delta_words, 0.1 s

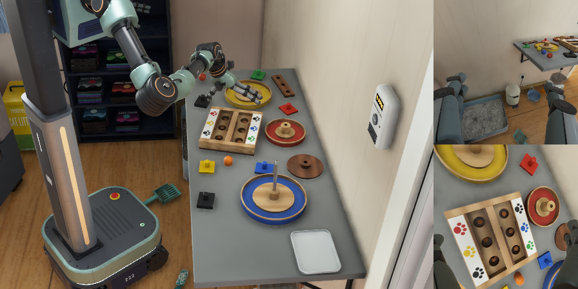R 69 1093 1597, 40 91 12, 84 -31 -44, 126, tips 0 -102 125, 12 99 131, -12 100 130. L -333 1075 2239, 93 34 -17, -21 8 -98, 126, tips 0 75 145, 12 -74 147, -12 -74 147. Base. Camera 1213, 0 63 78, 100 0 0

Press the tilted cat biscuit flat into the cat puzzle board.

R right 4 down 3 near 5 tipnear 4 ccw 10 tipleft 1t500499500i500503497m500502498 L right 0 tipaway 0 B500500500
